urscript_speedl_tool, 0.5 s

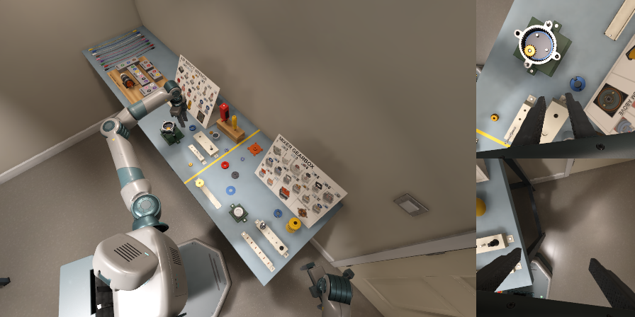R 284 1010 -19, 0 100 0, 34 0 -94, 128. L -335 1034 834, 0 100 -1, 19 1 98, 38. Base. Camera 1173, -1 87 49, 100 1 0

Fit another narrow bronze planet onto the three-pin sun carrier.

speedl(in_tool([0.000, 0.000, 0.000, 0.00, 0.00, 0.00]), a=5) # right
rq_move(0) # right
speedl(in_tool([-0.189, 0.067, 0.088, 0.01, 0.00, -0.02]), a=5) # left
rq_move(180) # left
set_base([0.000, 0.000, 0.000])
